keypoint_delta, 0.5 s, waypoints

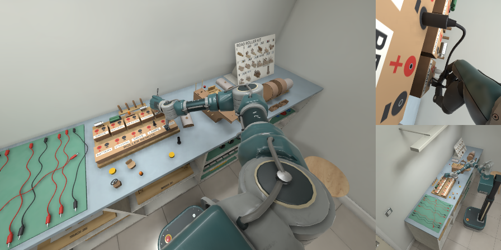R -167 523 581, 9 54 84, -99 -3 13, 0, tips 16 38 105, 18 59 108, 7 45 63, -10 43 56, -22 41 51. Base. Head -36 52. Camera 1397, 0 79 62, 100 0 0

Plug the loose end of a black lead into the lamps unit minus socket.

R500513498502500499502501499t505521484i505478484m500500500r500500501l501500501 B500500500 E500500
